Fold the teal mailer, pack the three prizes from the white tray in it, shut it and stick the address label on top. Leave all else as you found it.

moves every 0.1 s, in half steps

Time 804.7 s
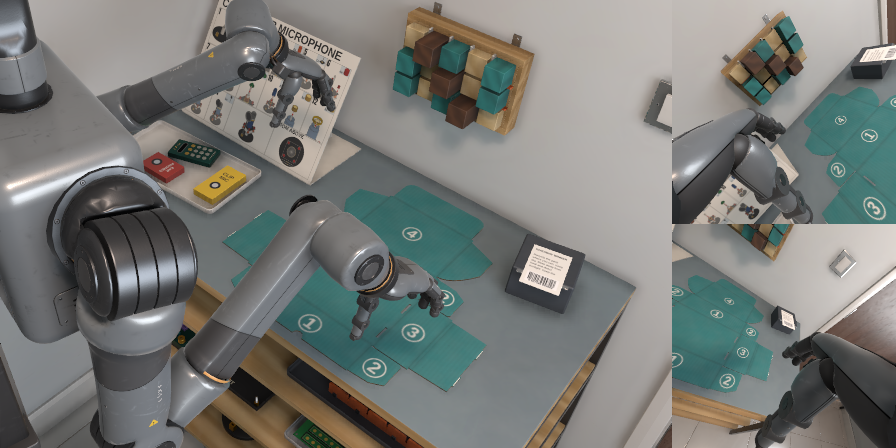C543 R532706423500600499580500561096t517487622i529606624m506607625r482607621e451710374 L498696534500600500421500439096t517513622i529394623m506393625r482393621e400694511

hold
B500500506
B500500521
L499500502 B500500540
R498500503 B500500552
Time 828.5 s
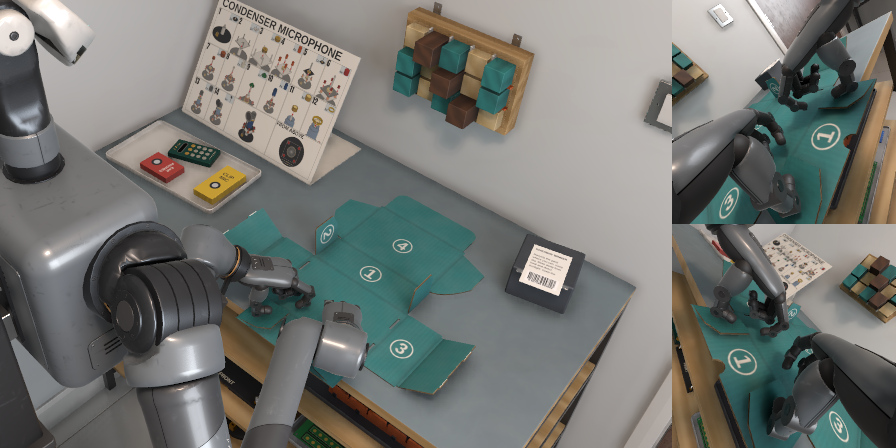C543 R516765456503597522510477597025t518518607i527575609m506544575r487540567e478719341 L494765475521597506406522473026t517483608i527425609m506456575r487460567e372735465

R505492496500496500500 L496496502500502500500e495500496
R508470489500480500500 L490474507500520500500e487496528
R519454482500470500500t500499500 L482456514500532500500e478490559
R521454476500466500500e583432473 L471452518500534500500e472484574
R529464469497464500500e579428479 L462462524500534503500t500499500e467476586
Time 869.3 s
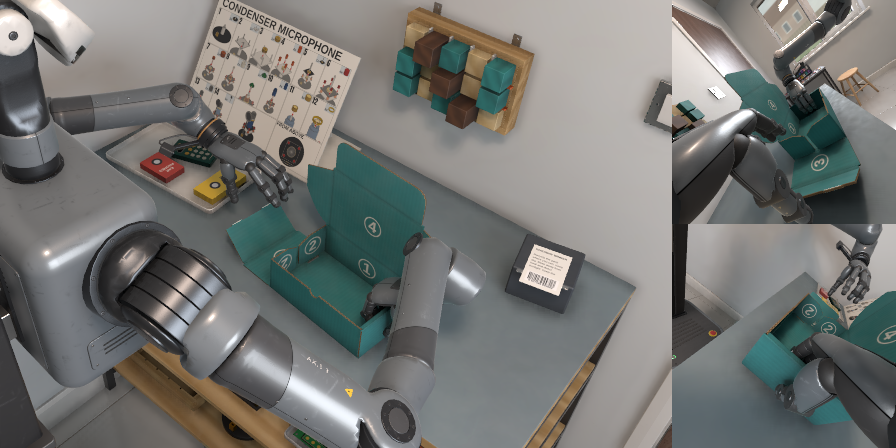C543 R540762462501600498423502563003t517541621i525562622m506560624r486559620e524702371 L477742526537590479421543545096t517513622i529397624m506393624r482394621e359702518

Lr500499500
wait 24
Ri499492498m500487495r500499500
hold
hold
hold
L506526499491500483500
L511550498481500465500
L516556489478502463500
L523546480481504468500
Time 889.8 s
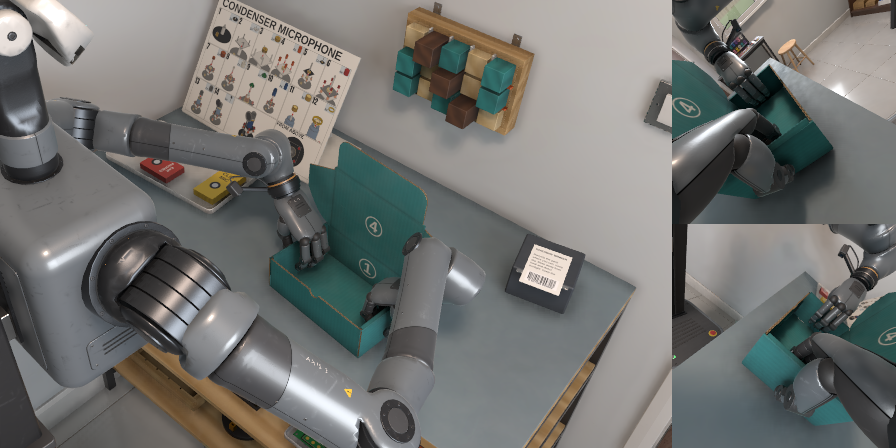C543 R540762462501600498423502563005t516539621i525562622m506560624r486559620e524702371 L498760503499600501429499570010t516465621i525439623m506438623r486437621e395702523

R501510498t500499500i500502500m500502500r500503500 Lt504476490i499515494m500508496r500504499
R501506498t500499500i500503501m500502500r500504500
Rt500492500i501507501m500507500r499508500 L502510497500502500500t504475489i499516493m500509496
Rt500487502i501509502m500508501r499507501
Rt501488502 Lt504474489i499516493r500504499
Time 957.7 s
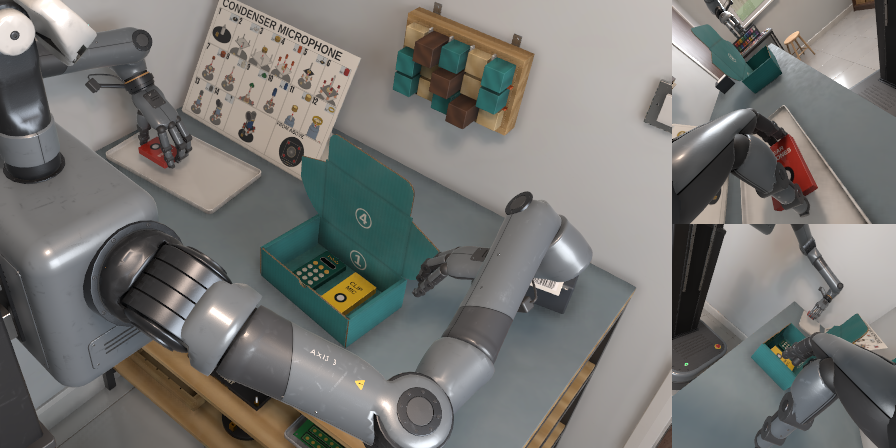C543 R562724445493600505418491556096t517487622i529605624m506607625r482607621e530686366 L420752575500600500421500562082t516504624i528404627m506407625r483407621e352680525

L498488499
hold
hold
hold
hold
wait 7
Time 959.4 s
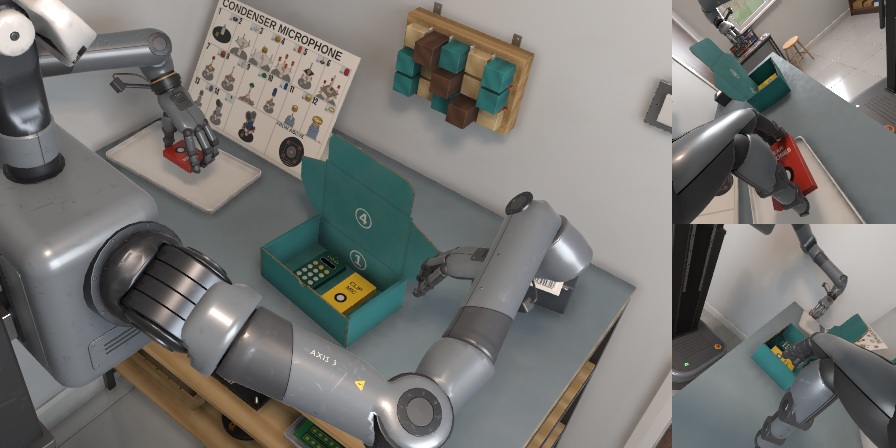C543 R562724444493600505418491556096t517487622i529605624m506607625r482607621e530686366 L440742557500600500424499565082t516504624i528404627m506407625r483407621e352678526

L600476408498504499500e533512513
L600486408498504499500
L604492406498504499500
L605496404500504500500
L607498403501504498500
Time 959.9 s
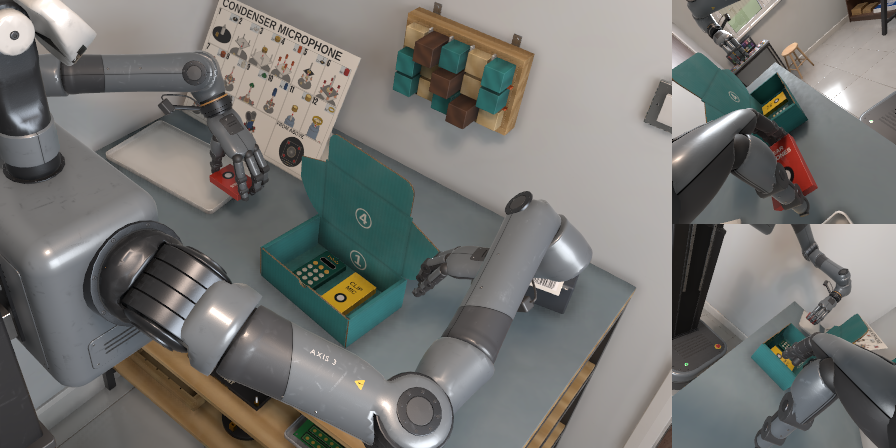C543 R562724445493600505418491556096t517487622i529605624m506607625r482607621e530686366 L467738531499600500427499568082t516504624i528404627m506407625r483407621e366685529

L603498405500504497500
L601498406
L602500409498502499500t500491501i501500500r500504501e595520497
L602500412500504500500
L605506414501504498500
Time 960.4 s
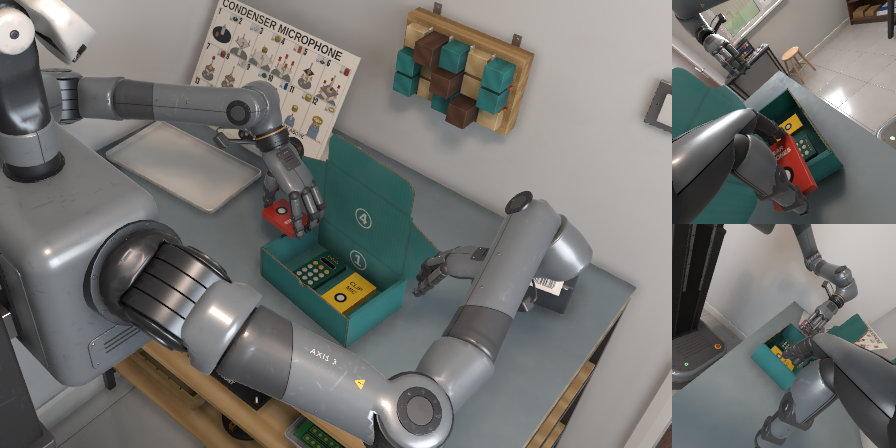C543 R562724445493600505418491556096t517487622i529605624m506607625r482607621e530686366 L495738506499600500429499570082t516503624i528404627m506407625r483407621e391692529

L607514416500504497500t500491501i501501500m500505500r500502500
L586526433500504497500i501501500
L558538456501504498500i501501500
L527566481t500490502i501500500r500503500
L507588498i501500500
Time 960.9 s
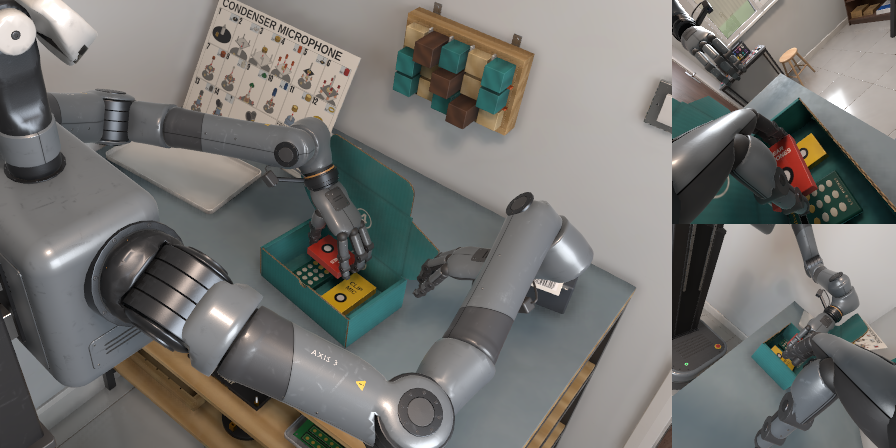C543 R562724444493600505418491556096t517487622i529605624m506607625r482607621e530686366 L515747490499600501432499573081t516504624i528405627m506408625r483407621e412697521

L498580503i501500500
L498554503
L499526502
hold
hold
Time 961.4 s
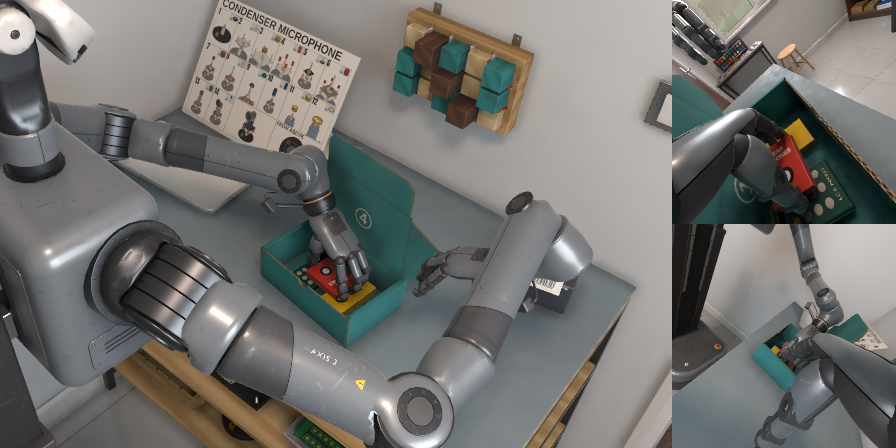C543 R562724445493600505418491556096t517487622i529605624m506607625r482607621e530686366 L515759491500600500431500573081t516504624i528405627m506407625r483407621e412701518

hold
hold
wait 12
L500500500t500492501i501500500m500504500r500502500
L500498500t500497500m500501500r500501500
Lt500501500m500499500r500499500
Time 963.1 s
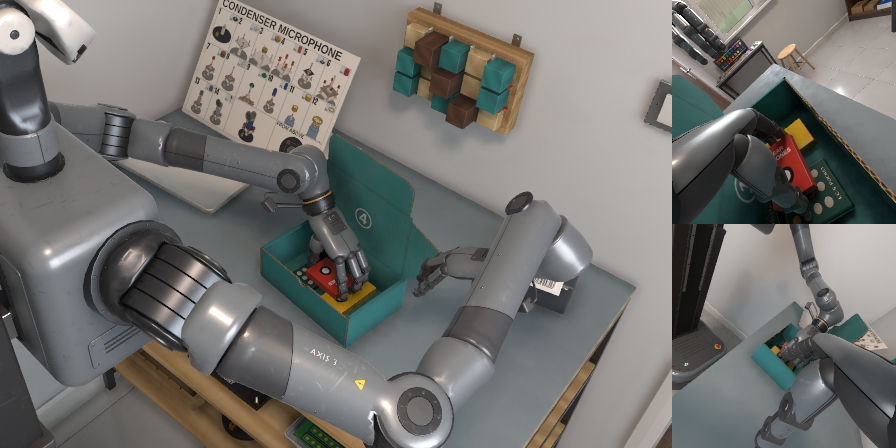C543 R562724445493600505418491556096t517487622i529605624m506607625r482607621e530686366 L515759491500600500431500573082t517504624i528404627m506407625r483407621e411701518

L500498500t500501500i500499500m500499500r500499500
L500496500t500501500i500498499m500498500r500498500
L500488500t500501500i500497499m500497500r500497500
L500450500t500504499i500496499m500494500r499494500
L499412502t500505499i501494499m500488500r499491500
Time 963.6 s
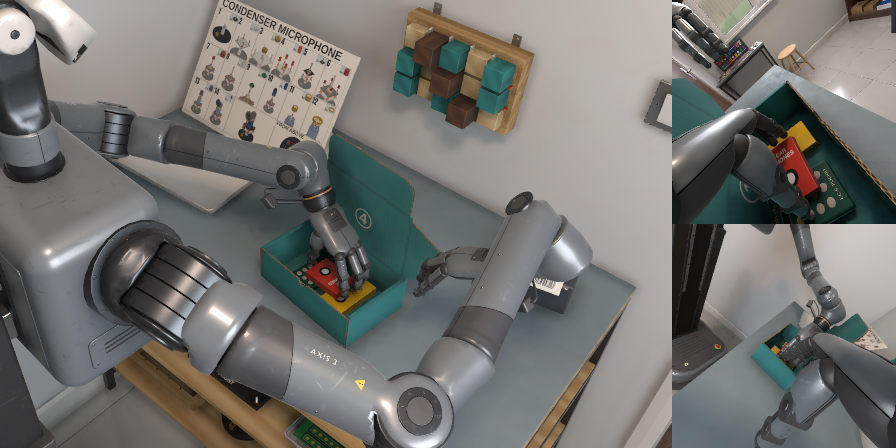C543 R562724445493600505418491556096t517487622i529605624m506607625r482607621e530686366 L515755491500600501431500573089t517507624i528401626m506403625r483403621e411700519

L492406507t500505499i501494499e494464528
L481422515497502500500i500495499r499493500e484466528
L457436540497506500500
L432444566497510498500t501501500
L404460593497512498500i500499500
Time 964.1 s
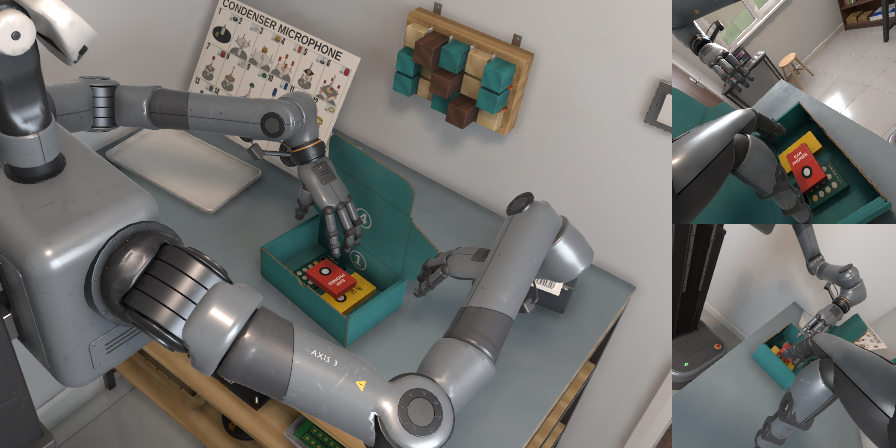C543 R562724444492600505418491556096t517487622i529605624m506607625r482607621e530686366 L506734499501600499434501575096t517512622i529396624m506393625r482393621e403692527

L393470604497514498500t500501500
L427484570
L475496523497504500500
hold
hold
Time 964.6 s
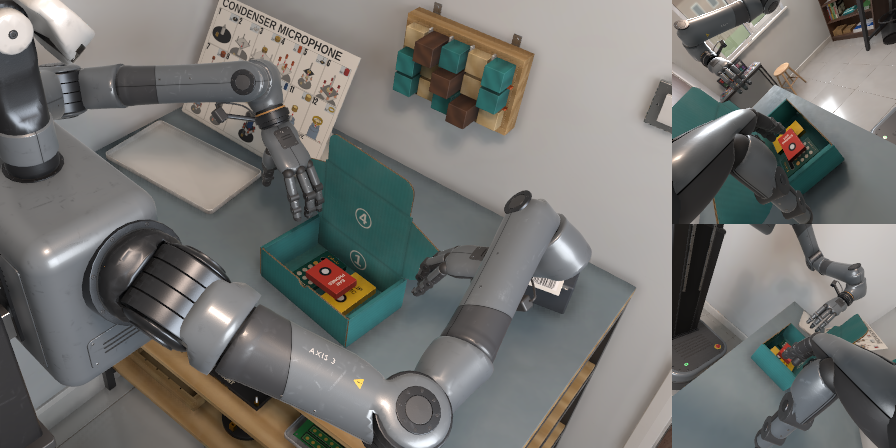C543 R562724445493600505418491556096t517487622i529605624m506607625r482607621e530686366 L491730513503600497439504579096t517513622i529394624m506393625r482393621e389689530

hold
hold
L496502502
L496502502
hold
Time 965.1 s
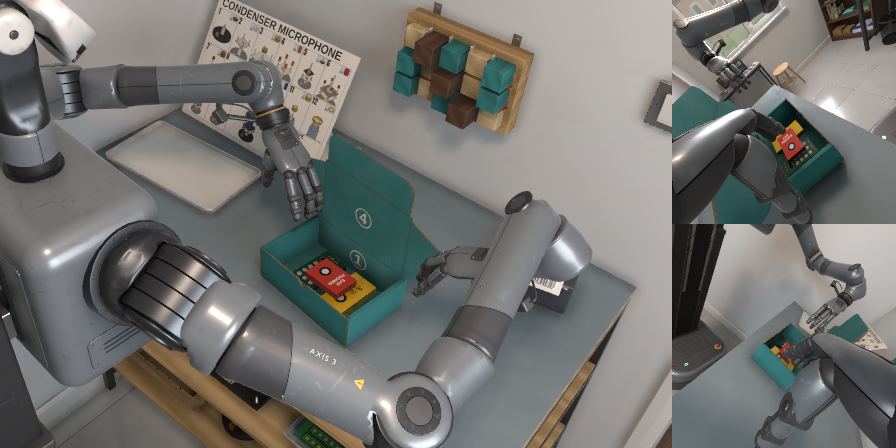C543 R562724445493600505418491556096t517487622i529605624m506607625r482607621e530686366 L491730514502600497439504579096t517513622i529394624m506393625r482393621e389689530

L500500500
hold
hold
hold
hold
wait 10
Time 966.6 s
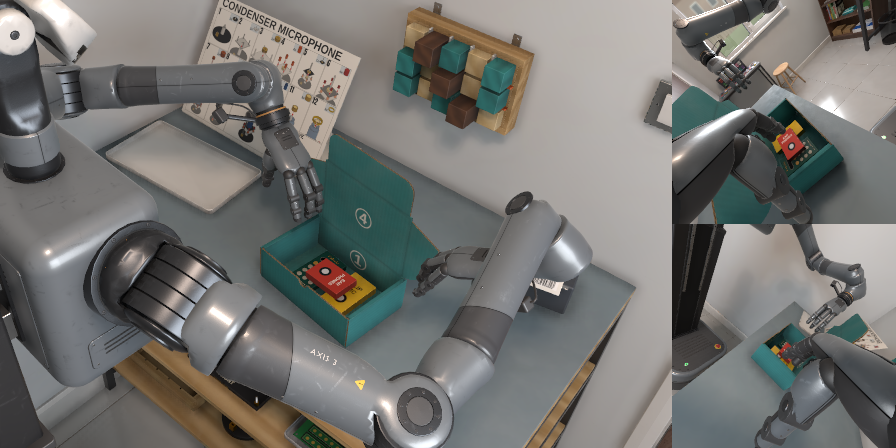C543 R562724445493600505418491556096t517487622i529605624m506607625r482607621e530686366 L491730514502600497439504579096t517513622i529394624m506393625r482393621e389689530

R498496503t500504501i500499500r500499500 L499496502t500499501i500502501
R484480521498496499500t500513502i499494501m500494500r501494500 L496472512499508502500t500494502i499510501m500506500r501506500
R470464543497490498500t500517502i499489501m500489500r501488500 L495448524500516503500t500488502i499515501m500512500r501512500
R467458550495484496500t500515501i499490500m500489500r501488500 L495440529499524502500i499511500
R470460550497478498500t500511500m500489500r501488500 L497444530499528502500t500488500i499510500m500511500r501511499
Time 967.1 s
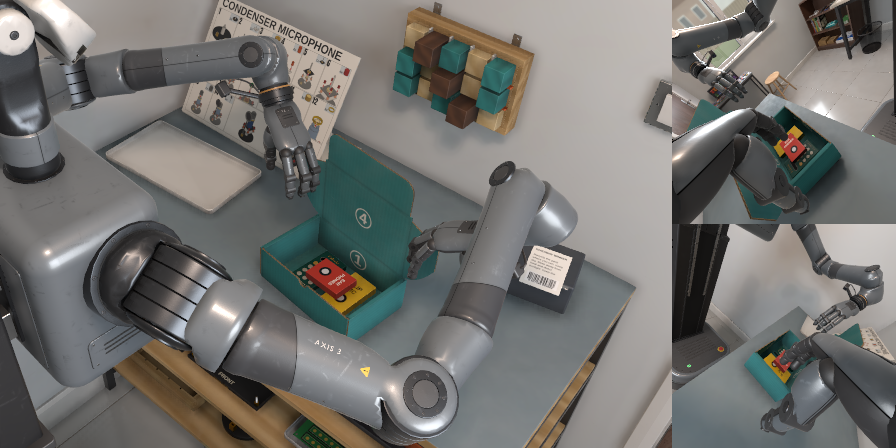C543 R556717453494600502413494549073t517504624i528591626m506596625r483595621e532685371 L490720519501600496451503587079t517501624i528409625m506404625r483404621e392685532

R476468545498472499500t500511500i499494499m500489500r501488500 L501452528500534500500t500491500i499512500m500512500r501511500
R480472540500466500500t499513499i499492499m500489499r501488500e516476558 L505458526498538499500t500490500i499512500m500512500r501511500
R485478536500464500500t499513500i499491500m500488500r501488500e516464552 L508466526498540499500t500489500i499511500m500512500r501512500
R490482533501460498500i499490500m500488500r501488500e514458554 L509472524498544499500t500490500m500512500r501512500
R495488529503458500500t500502500i499488500m500488500r500495500e512458554 L512482524498546499500t500491500i500505500m500511500r501511500
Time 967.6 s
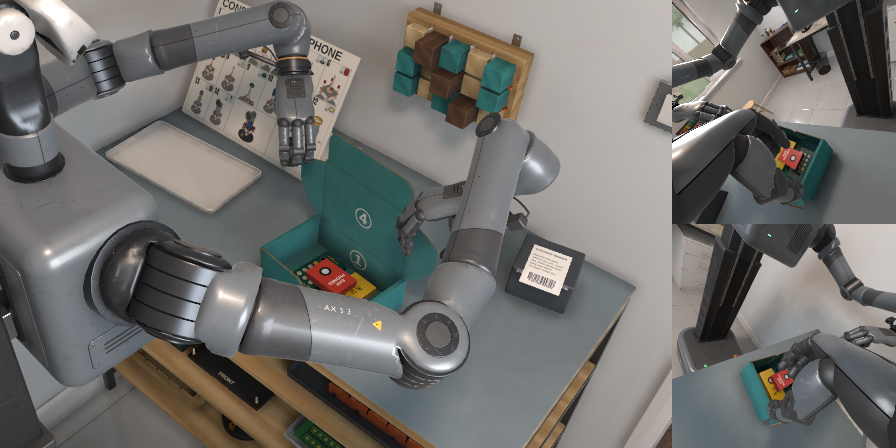C543 R552711463495600500402495517042t516520624i526579625m506578625r485576621e536678387 L492710526500600495486505599047t517486624i526424625m506423625r485422621e406678531

R502492524506456499500t500501500i500495500m500495500r500495500e508458552 L514490521500548497500t500491500i500504500m500506500r500505500e565460487
R510498520514450501500t500498500i500498500r500497500e506458545 L520496520500554487500t500501500i500502500m500501500r500504500e556454485
R515502519526444502500t501508499i500496499m500498499e504458538 L521500521498558473500t500496499i500506499m500502499e542458487
R523506520540436503500t500501500i500497500m500498500e501454531 L522508524496566459500i500501500m500501500e533466490
R528508519548434504500t501506499i500495499m500497499r500499500e499462527 L521510526495566454500i500502499e526478489
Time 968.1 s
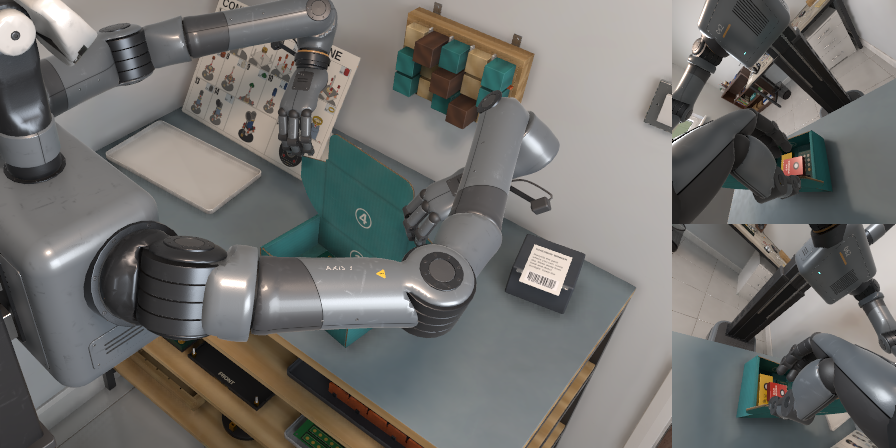C543 R556711469489598519406496465032t517523623i526572625m506573624r485573621e538667398 L498711532519598488541503591035t517480623i526429625m506427625r485428621e420668528

R520506513533456503500t500498500i500500501m500499500e499480517 L512506517497544468500t500492499i500503500m500503500e513494492
Ri500501500 Lt500500501i500499500m500501500e506498499
L500500500500502497500t500496500i500502500m500502500
Lt500502500i500497500m500499500
Lt500501500
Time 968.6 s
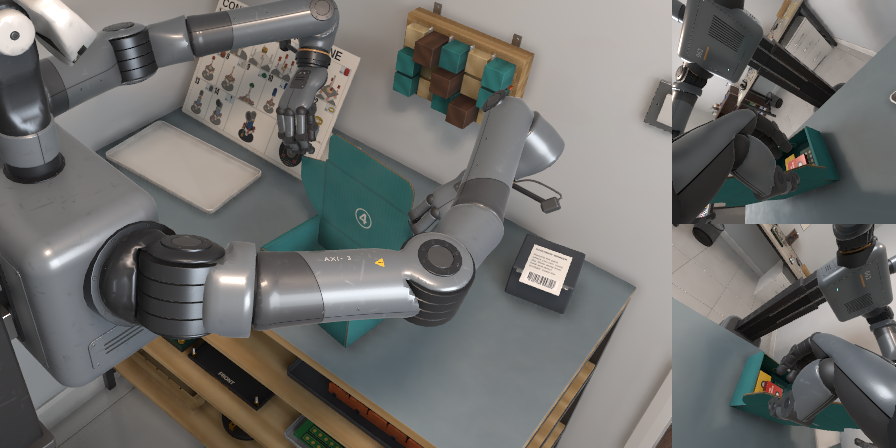C543 R558711471485595527412500453033t517522623i526572625m506572624r485572621e538664401 L499711533526595484553500585031t517477623i526429624m506429625r485428621e421667527

hold
L501500498
R500498500
L501500498
hold
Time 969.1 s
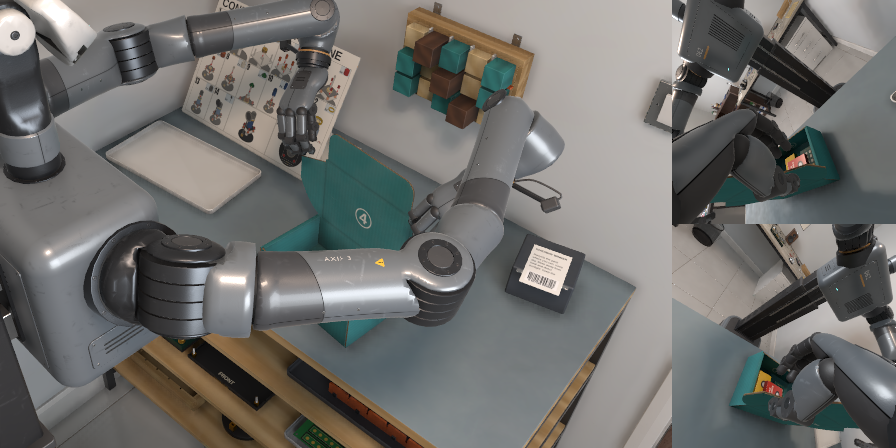C543 R558711471485595527412500453033t517522623i526572625m506572624r485572621e538664400 L499711533526595484552500585034t517478624i526428624m506428625r485428621e422667527

hold
R494528508t500502500i500497500m500498500r500497500 L508526496t500497500i500502500m500503500r500503500
R489554517t500504500i500495500m500496500r500495500 L514552491t500495500i500504500m500505500r500505500
R491558518 L516558492m500505500r500505500
R494544515t500504500i500495500m500496500r500495500 L514546495t500496500i500504500m500505500r500505500
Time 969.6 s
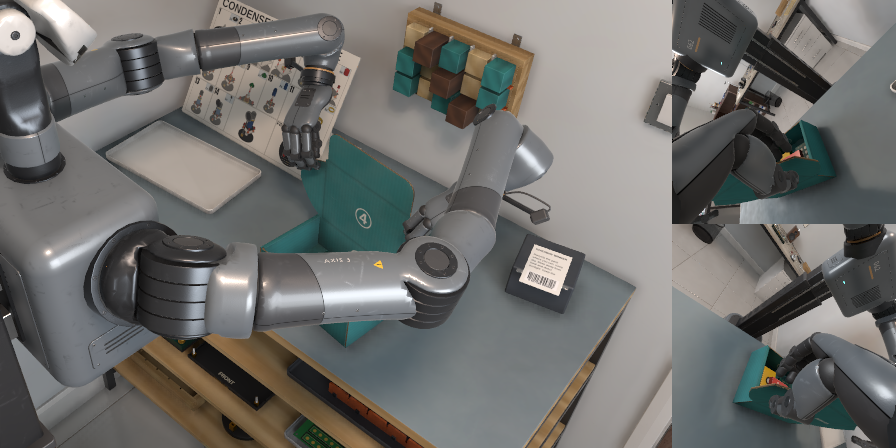C543 R556721474485595527412499453026t517525623i525568625m506568624r486568621e537668403 L502721532526595484552500585025t517474624i526431624m506433625r486433621e424670525

R494528508t500503500i500495500m500496500r500495500 L506528495t500496500i500504500m500505500r500505500
R494512501t500503500i500495500m500496500r500495500 L501512496i500504500m500505500r500505500
Rt500503500i500495500m500496500r500495500 Lt500496500i500504500m500505500r500500499
Rt500503500i500495500m500496500r500495500 L498500499500498500500t500496500i500504500m500505500r500499500
R498500499500502500500t500503500i500495500m500496500r500495500 L498502499t500496500i500504500m500505500
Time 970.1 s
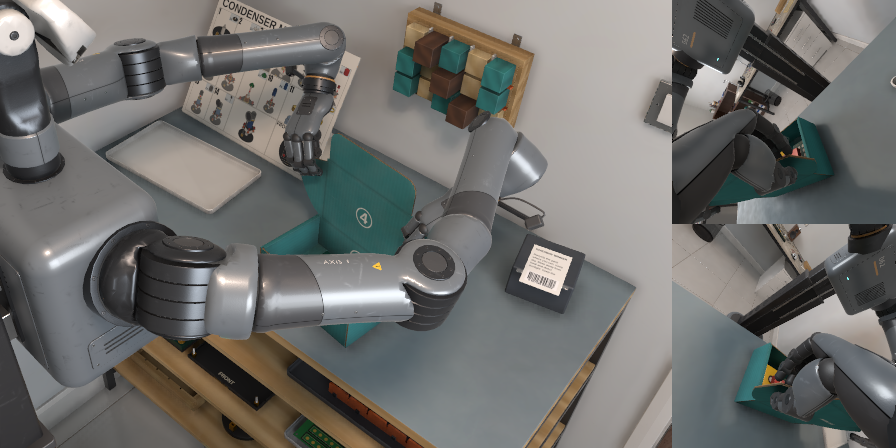C543 R555724474485595527412500453015t517530623i525560625m506562624r486560621e537670404 L502723531527595484552500586013t517468624i525437624m506440625r486435621e425672524

R497500498500504500500t500504500i499495500m500496500r500495500 L497500498500496500500t500496500i500504500m500505500
R492498494498514499500t500504500i499494500m500496500r500495500 L493498492500486503500t500496500i500504500m500506500
R484498491497524498500t500504500i499494500m500496500r500499500 L491498486502476504500t500496500i500504500m500506500
R476498489496536499500t500499500i499495499m500496500e507492448 L487498478504466505500t500501500i500504500m500501499e444508528
R473498489493544500500m500496500e506488439 L485498474502456507500i500505500m500500499e435506529
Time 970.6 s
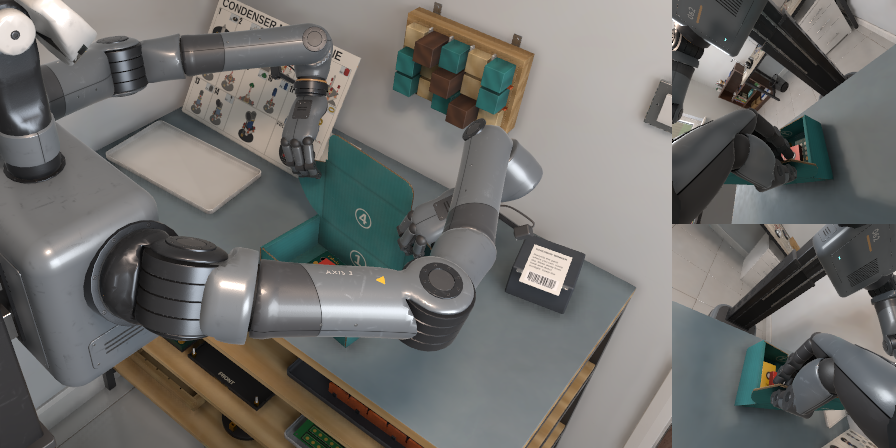C543 R552724473492596526404500473007t517530624i524552624m506556624r486558622e538669395 L500723528526596492533499594008t517468624i524443625m506445625r486435621e417674528

R472498491493550500500i500498500m500495500e503492437 L489500472500450507500i500505500
R469500494493554500500m500495500e502488438 L493500470500446507500t500498499i500505500
R468500499492558501500t501513497i500496498m500499499r500497499 L497498468500442507500t501491498i500502499m500502499r500501499
R466498502493564502500t502524493i499491495m500498497r500496498 L499500464500436507500t502480494i500506497m500504498r500503499
R467498507496566502500t503531489i499488494m500497497r500495498 L507498468499436504500t503471490i499510495m500507497r500504499
